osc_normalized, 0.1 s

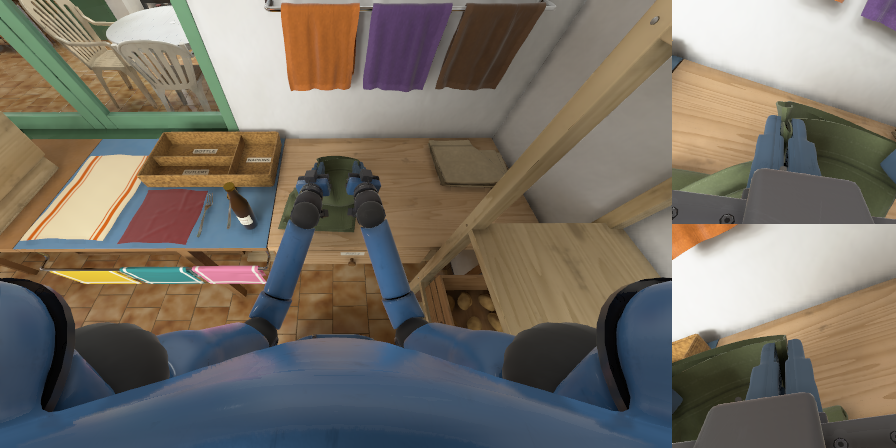R 663 -73 995, 98 9 -17, 5 -98 -21, 9. L 659 54 995, 98 -12 -17, -9 -97 21, 7. Base. Head 0 58. Camera 99 0 1539, 53 0 -85, 0 -100 0

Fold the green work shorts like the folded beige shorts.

[0.078, -0.002, 0.047, 0.000, 0.000, 0.000, 0.83, 0.078, -0.001, 0.049, 0.000, 0.000, 0.000, 0.91, 0.000, 0.000, 0.000, 0.000, 0.000]
